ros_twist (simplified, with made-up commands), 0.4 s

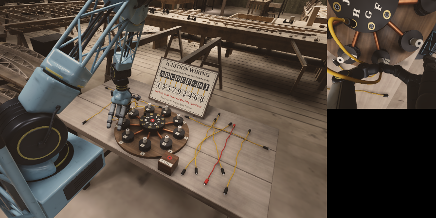R 570 120 957, 0 0 -100, -98 -20 0, 8, tips 0 -18 157, 30 113 166, 0 13 160, -30 114 165. Base. Camera -124 -454 1621, 75 35 -56, 46 -88 6

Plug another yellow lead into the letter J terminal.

twist: {linear: {x: 0.000, y: 0.000, z: 0.014}, angular: {x: 0.00, y: 0.00, z: 0.00}}
gripper: {position: 0.000}
thumb: {thumb_x: 0.000, thumb_y: 0.004, thumb_z: 0.003}
index: {index_x: 0.000, index_y: -0.024, index_z: 0.014}
middle: {middle_x: 0.000, middle_y: -0.003, middle_z: 0.001}
ring: {ring_x: 0.000, ring_y: -0.024, ring_z: 0.014}
cmd_vel: {linear: {x: 0.000, y: 0.000}, angular: {z: 0.000}}
